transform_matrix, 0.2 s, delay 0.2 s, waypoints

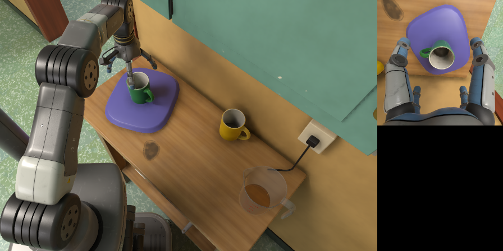R 129 501 199, 1 1 -100, -8 100 1, 126, tips 0 -73 123, 73 0 123, 0 73 123, -73 0 123. Camera 276 -121 918, 3 49 -87, 100 -3 2
matrix: -0.997 -0.075 0.009 0.129 -0.075 0.997 0.006 0.501 -0.010 0.006 -1.000 0.199; gripper: 0.126; thumb: 0.000 -0.073 0.123; index: 0.073 0.000 0.123; middle: 0.000 0.073 0.123; ring: -0.073 0.000 0.123

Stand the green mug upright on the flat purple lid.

matrix: -0.997 -0.074 0.010 0.124 -0.074 0.997 -0.005 0.486 -0.009 -0.005 -1.000 0.223; thumb: 0.000 -0.072 0.123; index: 0.072 0.000 0.123; middle: 0.000 0.072 0.123
